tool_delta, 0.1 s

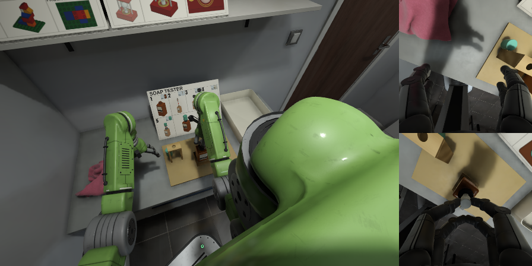R 26 654 454, 0 100 0, 58 0 82, 13, tips 18 -14 145, 18 15 146, -18 5 142, -18 -5 142. L -256 654 350, 0 100 0, 75 0 66, 126, tips 18 74 147, 18 -74 147, -18 -74 147, -18 74 147. Base. Camera 1641, 0 79 62, 100 0 0

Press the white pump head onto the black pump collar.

R500499508500500500487t500529484i500458474m500470480r500530480 L500500500 B500500500
